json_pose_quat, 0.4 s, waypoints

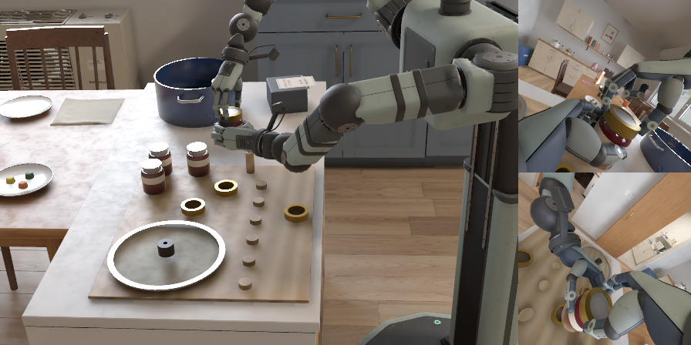R 496 -238 1019, 0 2 -100, 73 69 1, 49, tips 10 8 104, 21 69 105, 5 71 105, -8 36 46. L 498 -232 984, -8 -99 -14, -100 8 -1, 51, tips 13 -9 104, 17 -72 105, 4 -72 105, -10 -71 102. Base. Camera 847 1394 1792, -21 -84 -49, -96 27 -5
{"right": {"position": [0.496, -0.238, 1.019], "rotation": [0.001, -0.396, -0.918, -0.008], "gripper": 0.049, "thumb": [0.010, 0.008, 0.104], "index": [0.021, 0.069, 0.105], "middle": [0.005, 0.071, 0.105], "ring": [-0.008, 0.036, 0.046]}, "left": {"position": [0.498, -0.232, 0.984], "rotation": [0.479, 0.511, -0.558, 0.446], "gripper": 0.051, "thumb": [0.013, -0.009, 0.104], "index": [0.017, -0.072, 0.105], "middle": [0.004, -0.072, 0.105], "ring": [-0.010, -0.071, 0.102]}, "base": [0.000, 0.000, 0.000]}

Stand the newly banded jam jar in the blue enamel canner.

{"right": {"position": [0.498, -0.239, 1.021], "rotation": [-0.003, -0.730, -0.684, -0.007], "gripper": 0.035, "thumb": [0.017, 0.047, 0.093], "index": [0.018, 0.049, 0.102], "middle": [0.004, 0.049, 0.099], "ring": [-0.008, 0.036, 0.047]}, "left": {"rotation": [0.444, 0.553, -0.515, 0.481], "gripper": 0.036, "thumb": [0.016, -0.049, 0.091], "index": [0.017, -0.049, 0.101], "middle": [0.003, -0.059, 0.102], "ring": [-0.011, -0.067, 0.101]}}
